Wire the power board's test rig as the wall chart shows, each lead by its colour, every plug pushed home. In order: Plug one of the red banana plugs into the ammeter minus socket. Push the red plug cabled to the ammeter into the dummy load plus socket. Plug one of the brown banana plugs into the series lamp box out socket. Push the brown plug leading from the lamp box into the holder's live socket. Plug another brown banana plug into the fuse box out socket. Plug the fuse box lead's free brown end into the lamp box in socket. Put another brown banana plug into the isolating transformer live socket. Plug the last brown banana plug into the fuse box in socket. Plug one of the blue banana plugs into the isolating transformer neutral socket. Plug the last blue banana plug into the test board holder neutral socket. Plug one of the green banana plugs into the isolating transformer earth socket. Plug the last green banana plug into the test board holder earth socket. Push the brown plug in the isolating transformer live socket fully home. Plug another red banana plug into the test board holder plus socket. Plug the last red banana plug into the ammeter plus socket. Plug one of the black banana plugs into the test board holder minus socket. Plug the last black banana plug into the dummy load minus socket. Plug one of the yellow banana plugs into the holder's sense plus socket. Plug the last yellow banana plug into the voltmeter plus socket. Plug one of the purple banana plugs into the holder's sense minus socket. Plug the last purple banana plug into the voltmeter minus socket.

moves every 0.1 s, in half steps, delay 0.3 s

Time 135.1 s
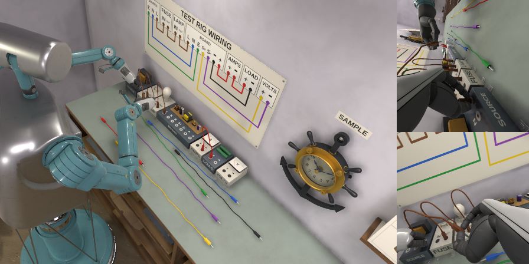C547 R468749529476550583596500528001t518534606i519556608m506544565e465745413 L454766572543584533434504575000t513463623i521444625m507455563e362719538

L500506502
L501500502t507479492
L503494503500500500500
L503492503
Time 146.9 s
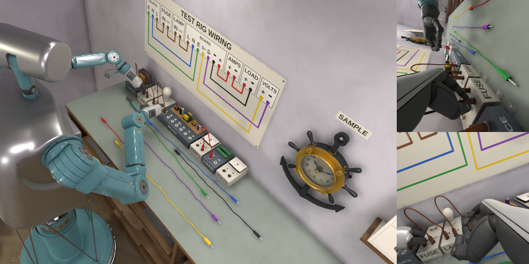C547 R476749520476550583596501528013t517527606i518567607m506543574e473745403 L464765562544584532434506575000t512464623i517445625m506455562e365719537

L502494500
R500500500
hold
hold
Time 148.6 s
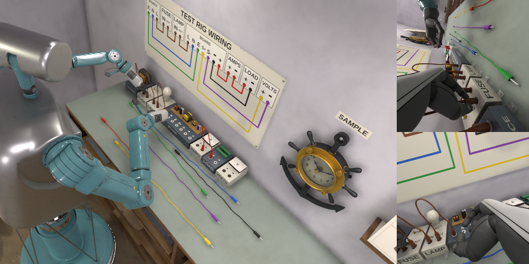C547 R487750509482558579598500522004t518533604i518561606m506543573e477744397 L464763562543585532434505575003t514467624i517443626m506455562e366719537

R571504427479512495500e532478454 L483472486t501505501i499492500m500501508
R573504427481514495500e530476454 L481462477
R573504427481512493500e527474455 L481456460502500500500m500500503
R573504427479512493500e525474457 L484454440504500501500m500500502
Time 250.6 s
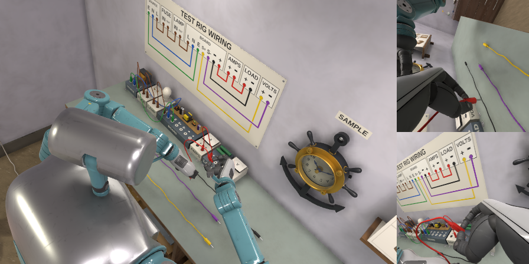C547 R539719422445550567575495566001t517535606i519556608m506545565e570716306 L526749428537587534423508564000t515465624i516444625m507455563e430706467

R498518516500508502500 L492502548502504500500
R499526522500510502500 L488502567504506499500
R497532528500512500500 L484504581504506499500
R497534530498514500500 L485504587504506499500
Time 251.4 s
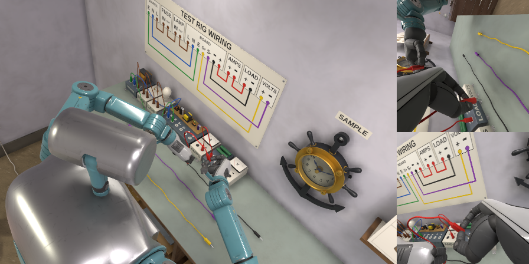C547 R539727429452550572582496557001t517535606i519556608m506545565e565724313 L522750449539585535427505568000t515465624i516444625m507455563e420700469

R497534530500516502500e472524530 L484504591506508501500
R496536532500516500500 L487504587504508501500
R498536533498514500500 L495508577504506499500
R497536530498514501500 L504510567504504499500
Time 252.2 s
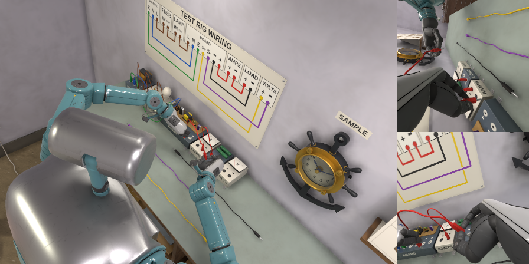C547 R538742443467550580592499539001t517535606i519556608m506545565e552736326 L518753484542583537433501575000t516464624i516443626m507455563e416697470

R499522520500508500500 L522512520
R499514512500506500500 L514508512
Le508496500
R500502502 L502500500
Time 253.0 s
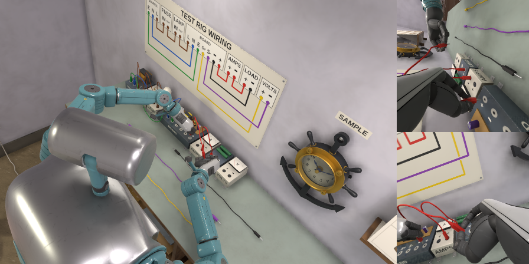C547 R538750450476550583596499528001t517535606i519556608m506545565e542740333 L525757492542583537434500575000t516464624i516443626m507455563e427701469

L500500502
hold
hold
L500498500
hold
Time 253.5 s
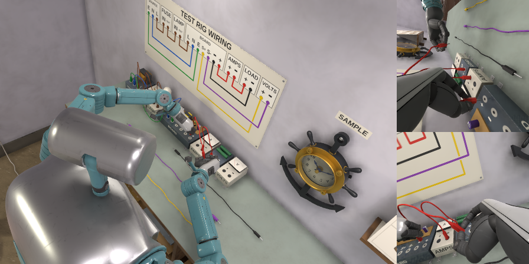C547 R538750450476550583596500528001t517535606i519556608m506545565e542740333 L525757492542583537434500575000t516464624i516443626m507455563e427701469

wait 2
L498506501499500498500
L498510501497500495500
L498512501497500495500
L498512500497500497500
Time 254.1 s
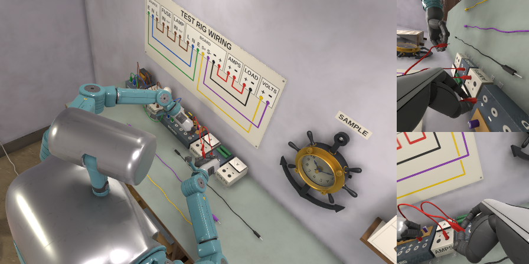C547 R538750450476550583596500528001t517535606i519556608m506545565e542740333 L526757492542583537434500575000t516464624i516443626m507455563e427701469

L500512498
L500512500
L500508500
L500506500
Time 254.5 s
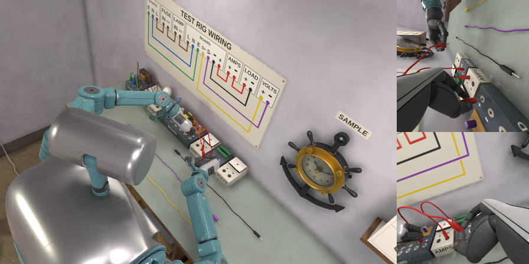C547 R538750450476550583596500528001t517535606i519556608m506545565e542740333 L525759492544582535434504575000t516464624i516443626m507455563e426703468

hold
L500504500
hold
hold
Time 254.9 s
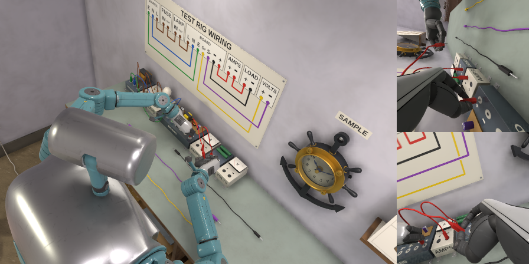C547 R538750450476550583596499528001t517535606i519556608m506545565e542740333 L525761492545582535434504575000t515464624i516443626m507455563e427704468

Lt502485495i503517493
L500504500500500498500t503478491i505524489
Lt503476491
Li505524489
L498506500t503476490
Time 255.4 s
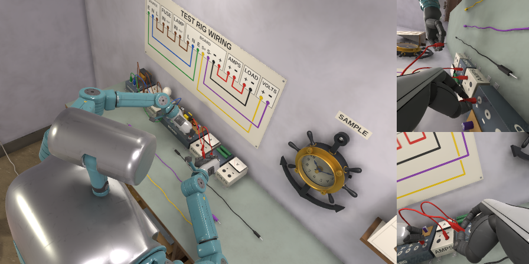C547 R538750450476550583596500528001t517535606i519556608m506545565e542740333 L525761492545582535434504575000t515464624i516444626m507455563e427704468

L498512500
L498518501
R500500500 L496520501
L496520501
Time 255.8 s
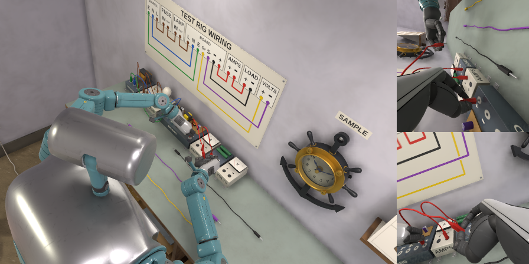C547 R538750450476550583596499528001t517535606i519556608m506545565e542740333 L525761492545582535434505575000t515464624i516444626m507455563e426705468

L494524501
L493526502
L493522502
L493520504
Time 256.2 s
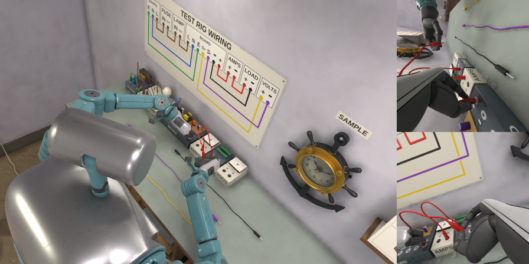C547 R538750450476550583596499528001t517535606i519556608m506545565e542740333 L525763492546581535434505575000t514463624i516444626m507455563e426706468

L493520504501500504500
hold
L495520503t506478491
L498520501
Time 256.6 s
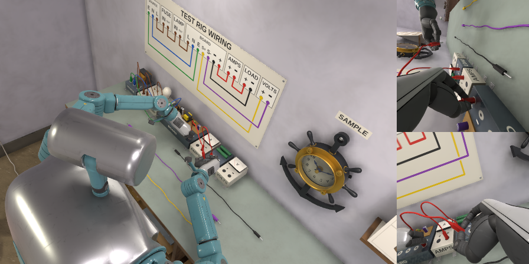C547 R538750449476550583596499528001t517535606i519556608m506545565e542740333 L525765492546581535434505575000t513462623i516443626m507455563e426707467

hold
L496520499
hold
L494520499
L492520498
L492522500
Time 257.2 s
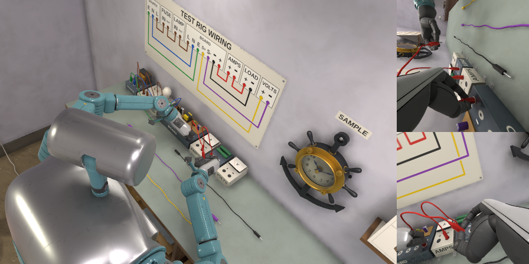C547 R538750450476550583596499528001t517535606i519556608m506545565e542741333 L525765492546581536434505575000t513463623i516443626m507455563e426707467

L491522502
Lt507479491
L491522504
L493522502
L494522501
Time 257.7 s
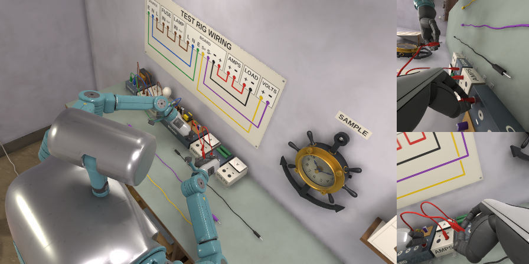C547 R538750449476550583596499528001t517535606i519556608m506545565e542741333 L525765492546581536434505575000t513462623i516443626m507455563e426707467

hold
L494522501
Lt508479492i505526488
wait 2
L496514501
L498508501
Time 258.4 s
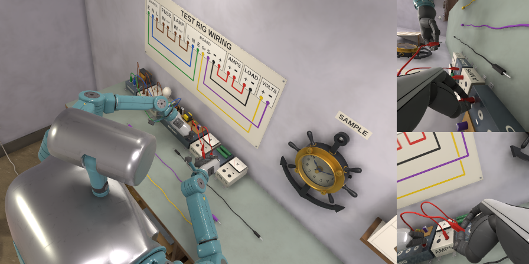C547 R538750450476550583596499528001t517535606i519556608m506545565e542741333 L525765492546581536434505575000t513462623i516443626m507455563e426707467

L500500500
L500494500
hold
L500496500
hold
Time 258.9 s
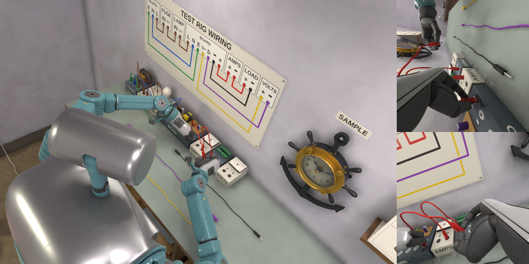C547 R538750450476550583596500528001t517535606i519556608m506545565e542741333 L525764492545582536434504575000t514463624i516443626m507455563e426707467

hold
Lt504483494i503519492
L498498500t502494498i501507498
Lt500501500i500499500
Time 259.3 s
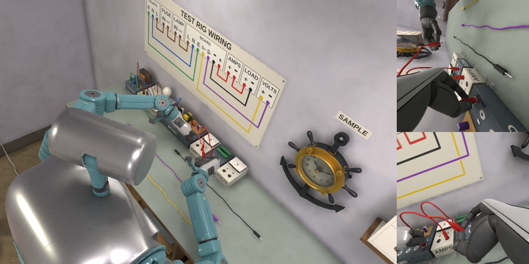C547 R538750450476550583596500528001t517535606i519556608m506545565e542741333 L525764492545582535434504575000t516463624i516443626m507455563e427706468

Lt500501500i500499500
L500500500t500502500i500499500
Lt500502500i500498500
Lt500505500i500494499m500500502
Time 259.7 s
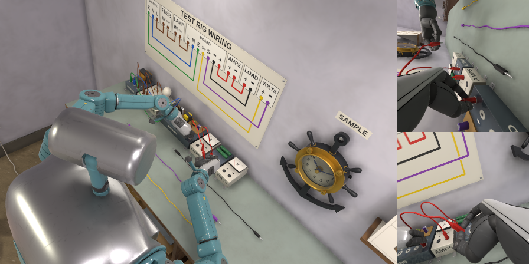C547 R538750450476550583596499528001t517535606i519556608m506545565e542740333 L525764492545582535434504575001t516465624i516442626m507455563e427706468

Lt500507500i499492499m500501505
Lt500505500i499494499m500501504
Lm499501507
hold
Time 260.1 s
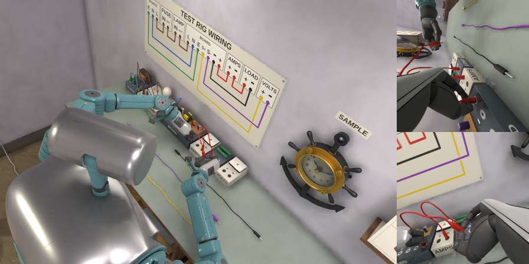C547 R538750450476550583596499528001t517535606i519556608m506545565e542740333 L525764492545582536434504575007t516469624i516438626m507455564e427706468

Lm499500505
R500498502 Lm500500502
R496492507503496503500 Li500501500m500500502
R490484516509490504500e507494506 L498500500
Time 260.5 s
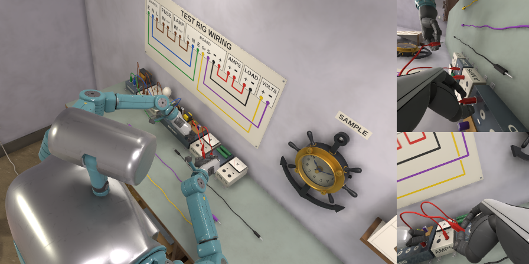C547 R538750450476550583596500528001t517535606i519556608m506545565e542741333 L525764492545582536434504575012t515472624i515433625m506457571e427706468

R483472529517484506500e508492510 L495490495e491488504
R476464537522480510500e504490516 L490480491e482480508
R477464536522482510500e501492515 L483464486498500500500
R484474525517486506500 L476454480496502499500
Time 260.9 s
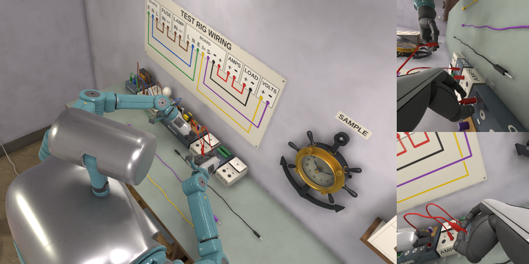C547 R536747452471545584594500533001t517535606i519556608m506545565e542740334 L525764492545582535434504575012t515472624i515433625m506457574e426706468

R490484514509492504500 L480446470491506494500
L486442464484510490500
L494438457476514488500
L497436454471516485500
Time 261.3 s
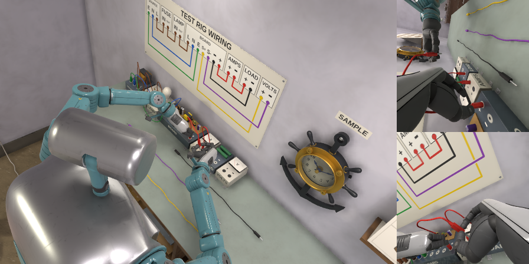C547 R532740459458532585590500544001t517535606i519556608m506545565e543738337 L521756488546582534435506576012t515472624i515433625m506457574e421702469

L499436452469516482500
L500436451469516482500e492502498
L500436451469518484500e498500500
L501440453471518485500e502504499
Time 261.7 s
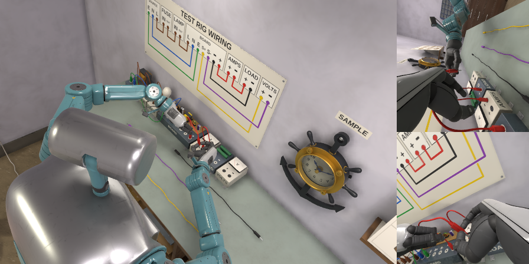C547 R532740459458531585590500544001t517535606i519556608m506545565e543738337 L520742478557581514444526579012t515472624i515433625m506457574e415701469

L512458458475514486500
L522480460482510489500
L533506467489506495500e528530495
L537524476
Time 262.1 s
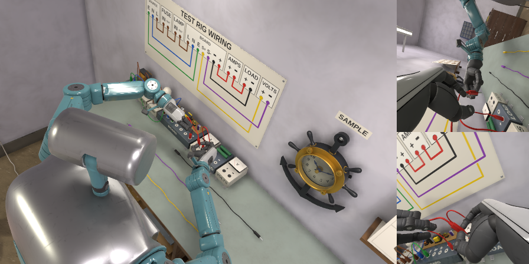C547 R532740459458531585590500544001t517535606i519556608m506545565e543738337 L520729467566574490458548577012t515472624i515433625m506457574e414701469

L532530485
L525524492
L517516496
L511510498
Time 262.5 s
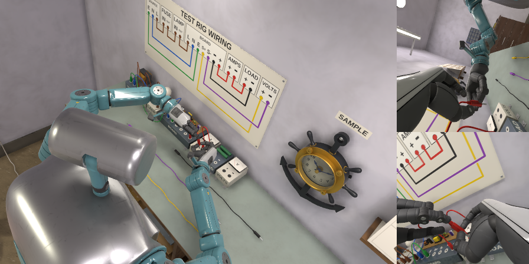C547 R532740459458531585590500544001t517535606i519556608m506545565e543738337 L527730460568571482462555575012t515472624i515433625m506457574e420706468

L504506499
Lm500499501
hold
hold
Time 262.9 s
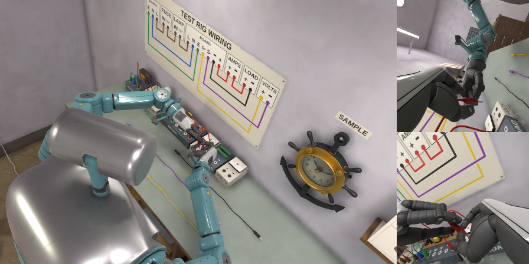C547 R532740459458531585590500544001t517535606i519556608m506545565e543738337 L530734460568571482462555575012t515472624i515433625m506457574e424709467

hold
L501500496514498501500t500495500i500504500
L499498494528496503500
L499498494528498503500i500504500
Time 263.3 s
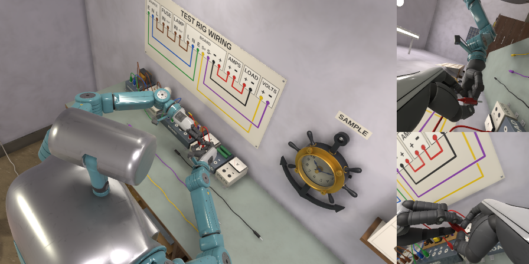C547 R532740459458531585590500544001t517535606i519556608m506545565e543738337 L530734460568571482462555575013t515472624i515433625m506456574e424709467

L499500496518498502500t499496500i500504500
L500500498t499496500i500504500
L500500498502500500500t500496500i501504500
Lt500501500i500504500
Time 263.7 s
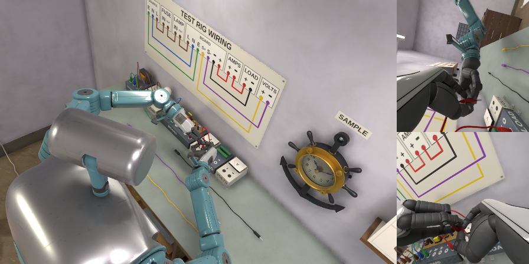C547 R532740459458531585590500544001t517535606i519556608m506545565e543738337 L530734459567574495460541582006t516468624i515437625m506456574e422706468

Li500504500
Lt500498500i500501500
Lt501491498i501504498m500500499
Lt501486496i501508497m500500497
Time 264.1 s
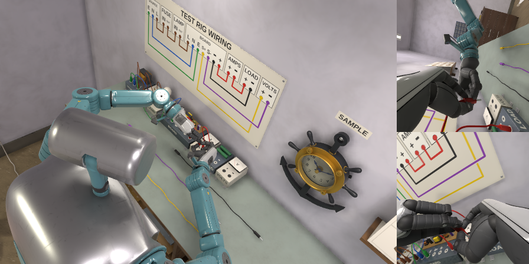C547 R532740459458531585590500544001t517535606i519556608m506545565e543738337 L530734459567574497459540582003t515466625i516442626m506456574e422705468

Lt501486495i502511496
L500500500m500500497
Li502512496m500500497
Rt500501499i500498499 Lm500500497
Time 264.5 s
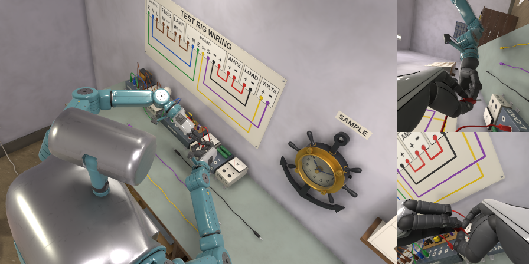C547 R532740459458531585590500544001t517535606i519556608m506545565e543738337 L530734459567574497459540582000t515464624i516442625m506456573e422705468

Rt500500499i500499500 Lm500500497
Rt500499500i500501500
Rt500498500i500502500 Lm500500497
Rt500497500i500503500
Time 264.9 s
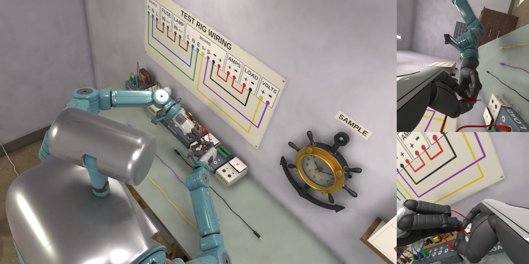C547 R532740459458531585590500544001t517535606i519556608m506545565e543738337 L530734459567574497460540582000t515464624i516443625m506456569e422705468

Rt500497500i500503500
Rt500494501i499508500m500499504 Lm500500497
Rt500496501m500500506
Ri499505500m500500506
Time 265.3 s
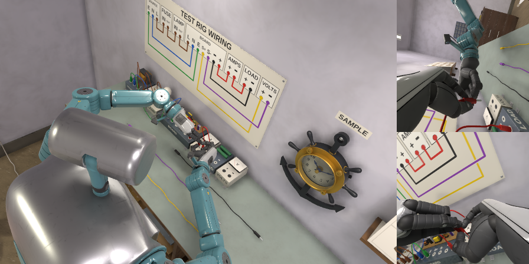C547 R532740459458531585590500544005t517532606i519559608m506545565e543738337 L530734459567574497460540582000t515464624i516443625m506456566e422705468

Rm500500505
Rm500499504
hold
hold
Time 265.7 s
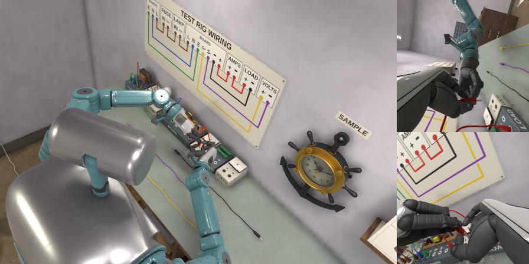C547 R532740459458531585590500544013t517527606i518566608m506544571e543738337 L530734459567574497460540582000t515464624i516443625m506456564e422705468

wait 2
R502500499
R504498491
R511494480 L500502502502500500500
R518498467497502497500 L498510508505498503500
R529506456493506496500 L494520517512496509500
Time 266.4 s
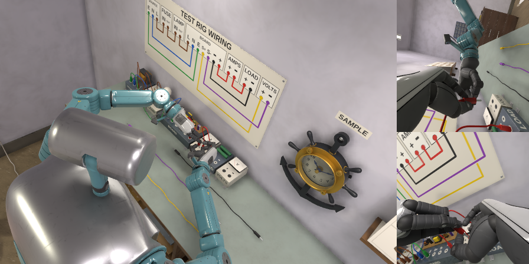C547 R532740459458531585590500544012t517527606i518566608m506543574e543738337 L530734459567574497460540582000t515464624i516443625m506456564e422705468

R538520447487512495500e523500458 L490532524518494513500
R547534444481518493500e521500458 L488542532523494516500
R546540447480518491500 L487548538527492517500
R537538458481516493500 L488550542528492519500
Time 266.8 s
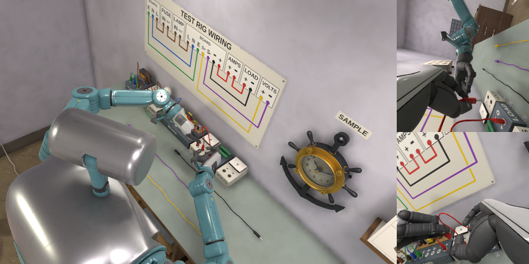C547 R537740451461535585591500541012t517527606i518566608m506543574e546739331 L530737462563577503457533584000t515464624i516443625m506456564e422704468

R525526473487512495500 L492548539527492517500
R514514487 L501542537521494513500e518490502
R505506495 L512534534512496509500e527496500
R500502498498500500500 L523526532507498504500
